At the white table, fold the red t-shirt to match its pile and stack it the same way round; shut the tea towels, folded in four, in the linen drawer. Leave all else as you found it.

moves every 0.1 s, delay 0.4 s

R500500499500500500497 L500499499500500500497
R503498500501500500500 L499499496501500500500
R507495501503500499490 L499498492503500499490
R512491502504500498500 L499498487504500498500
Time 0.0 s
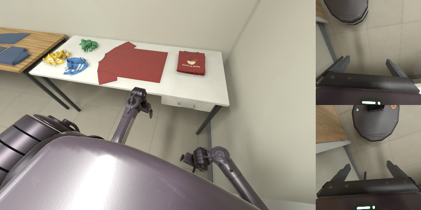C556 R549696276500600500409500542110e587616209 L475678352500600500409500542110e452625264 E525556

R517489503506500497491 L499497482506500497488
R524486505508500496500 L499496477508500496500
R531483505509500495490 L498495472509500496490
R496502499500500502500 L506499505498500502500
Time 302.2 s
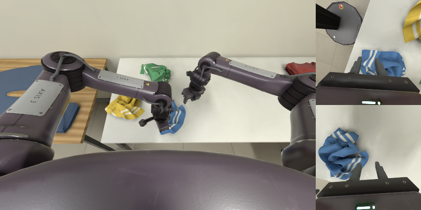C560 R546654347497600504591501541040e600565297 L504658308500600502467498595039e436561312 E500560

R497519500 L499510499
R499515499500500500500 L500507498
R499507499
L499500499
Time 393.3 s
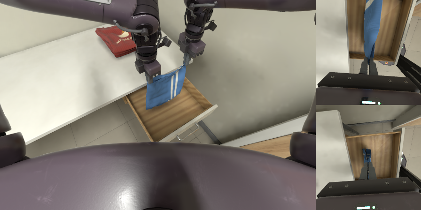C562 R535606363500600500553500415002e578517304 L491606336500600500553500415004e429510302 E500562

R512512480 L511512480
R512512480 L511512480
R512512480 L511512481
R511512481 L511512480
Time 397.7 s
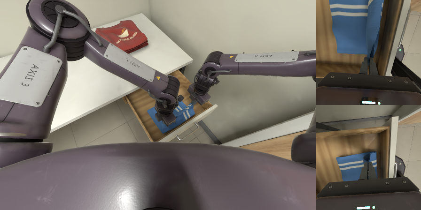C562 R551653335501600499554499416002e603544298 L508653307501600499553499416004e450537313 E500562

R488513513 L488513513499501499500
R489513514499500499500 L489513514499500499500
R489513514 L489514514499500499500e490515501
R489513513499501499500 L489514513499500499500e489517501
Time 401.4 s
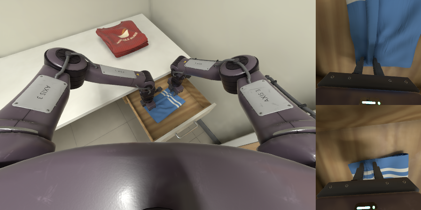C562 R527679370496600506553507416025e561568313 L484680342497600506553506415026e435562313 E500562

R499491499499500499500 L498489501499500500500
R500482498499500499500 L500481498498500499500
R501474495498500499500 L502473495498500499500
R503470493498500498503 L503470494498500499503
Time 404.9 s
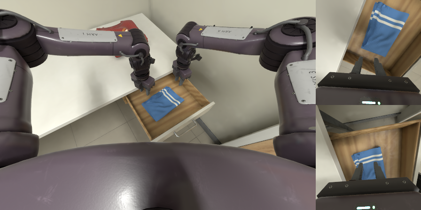C562 R531641364500600500547500412032e576544312 L482636343500600500584500445034e422540310 E500562

R505490491500504500500 L489493496500482501500e493492496
R505491491500504500500 L488492496500482501500e492494496
R504491490500504500500 L488493495500482500500e492497496
R504491490500504500500 L488494495500482500500e491495495
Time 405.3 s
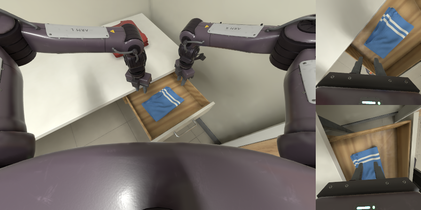C562 R534637361500600501543500410032e580541310 L478633343501600500595499470034e418537309 E500562

R504492490500504500500e505493497 L489493495500483500500e493492495
R505492490500504500500e504491497 L489493496500483500500e493494495
R505493489500504500503e504493497 L489494496500482500500
R505493489499504500500e507496496 L489494496500482500500
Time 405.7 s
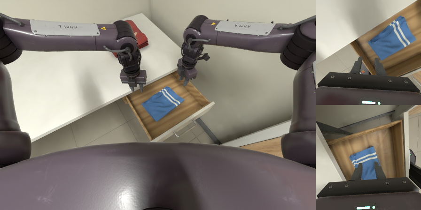C562 R536633358500600501537500407035e585539308 L472630341500600500600500498037e414534306 E500562

R504493489499504500500e507497496 L491494495500482500500
R504494489500504500500e506495496 L491496495500482500500e495497496
R505495488500504500500e505493496 L492497495500483500500e497492496
R505494488500504500500e505493496 L493497495500482500500e496495496
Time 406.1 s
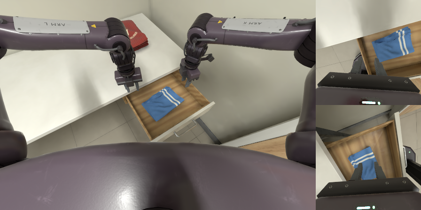C562 R538630354500600500531500405035e589536306 L468627340500600500597500525037e409531304 E500562

R505494488500504500500e506493495 L493497495500482500503
R505495488500504500500 L493498495500482500500
R505496488500505500500 L492498495500482500500
R505496488500505500500 L493498495500483500500
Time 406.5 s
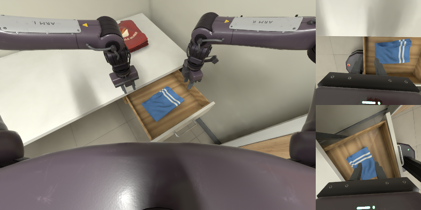C562 R540628349500600500525500403038e592533304 L464625338500600500586500550037e406530301 E500562

R505496488500505500500 L493498495500483500500e497498497
R505496488500505500500 L493498494500482500500e498497497
R506496488500505500500 L493498494500482500500
R506497488500505500500e505497495 L493498495500482500500
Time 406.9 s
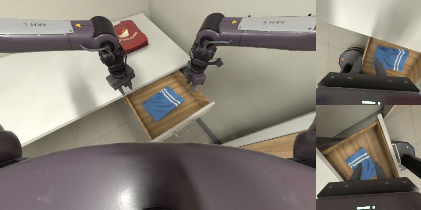C562 R542626344500600500519500402038e596531301 L461625337500600500569500572039e402530299 E500562

R505498488500505500503e505495495 L493498495500482500500e497499497
R505498488500505500500e505497495 L493498495500482500500e497497497
R506497488500505500500 L494498495500483500500
R505498489500504500500 L494499495500485500500
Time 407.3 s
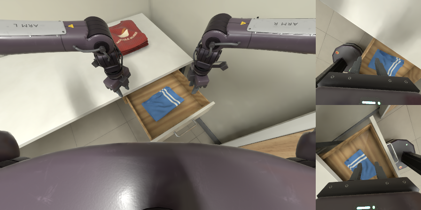C562 R545624339500600500511500401038e600531298 L457624335500600500547500588040e399530297 E500562

R504498491500503500500 L495499496500488500500
R503499493499502500500 L496499497500491500500
R502499495499502500500 L498499498500493500500
R501499497500501500500 L499499498
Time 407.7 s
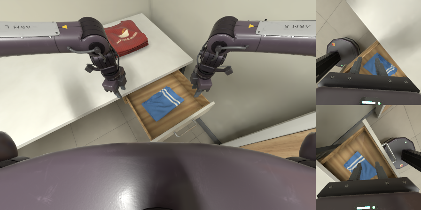C562 R547624335500600501503501400041e604530295 L455623333500600500522500598040e397530295 E500562

hold
L500499499
hold
hold
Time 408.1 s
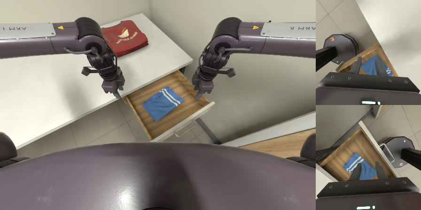C562 R548623332500600500500500400041e606530293 L453623332500600500509500600040e395531293 E500562

hold
R500498499 L500498499
R500493499e498493502 L500493499e503492502
R500485499e498486502 L500485499e503485502
R500479499e498481502 L500479499e502481502
R500475498e499478501 L500475498e502478501
R500473498e499476500 L500473498e502477501
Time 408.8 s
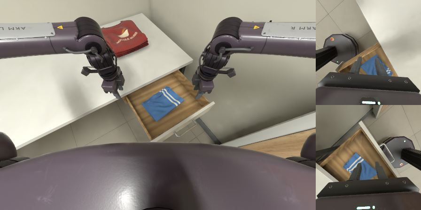C562 R548623332500600500500500400041e606530293 L453623332500600500509500600040e395531293 E500562

R500476499e498478501 L500476499e502479502
R500479499e498480502 L500479499e502480502
R500479499e498480502 L500479499e502479502
R500478499e498479502 L500477499e502479502
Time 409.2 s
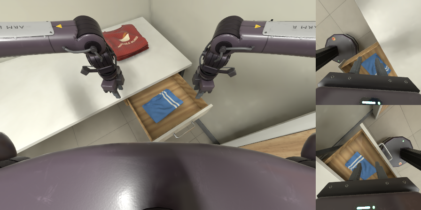C562 R548622332500600500500500400041e606531293 L453622332500600500509500600040e395531293 E500562

R500478499e498479502 L500478499e502479502
R500478499e498479502 L499479499e502479502
R500478499e498479502 L499478499e502479502
R500480499e498480502 L500479499e503479503
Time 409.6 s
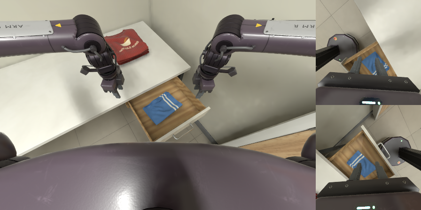C562 R548622332500600500500500400041e606530292 L453622332500600500509500600040e395531293 E500562

R500486499e497483503 L500485498e503482504
R500493499e497490503 L500493498
hold
hold
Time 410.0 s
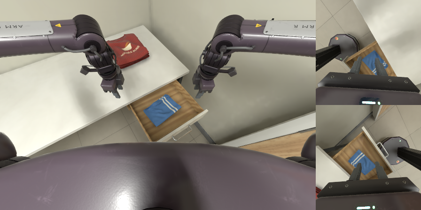C562 R548622332500600500500500400041e606530293 L453622332500600500509500600040e395531293 E500562

hold
hold
hold
B500502501
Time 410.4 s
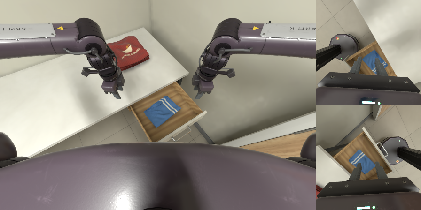C562 R548624332500600500500500400041e606530293 L453623332500600500509500600040e395530293 E500562

B501507505
B503513510
L497500500 B504520515
B504526519
B505532523
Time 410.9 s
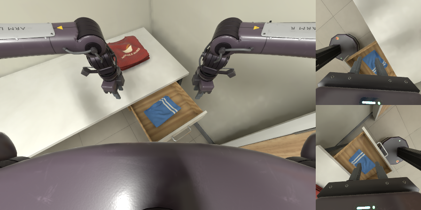C562 R548623332500600500500500400041e606530293 L453623332500600500509500600040e394530293 E500562

B506537527
B507542531
B507547534
B508551537
